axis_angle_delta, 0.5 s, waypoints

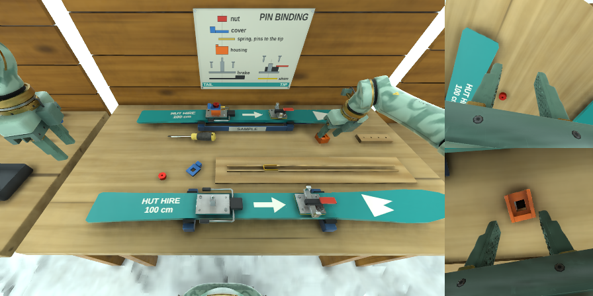R 623 -409 56, 23 3 -97, 13 -99 0, 52. L 428 391 196, -1 1 -100, 97 25 0, 44. Base. Head 0 49. Camera 154 0 507, 66 0 -75, 0 -100 0

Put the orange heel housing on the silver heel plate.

right position: 1.7 -0.2 -3.6; rotation: -0.04 -0.31 0.95 2.0
left position: 0.0 0.0 0.0; rotation: -0.70 0.71 0.04 0.1
base: 0.0 0.0 0.0
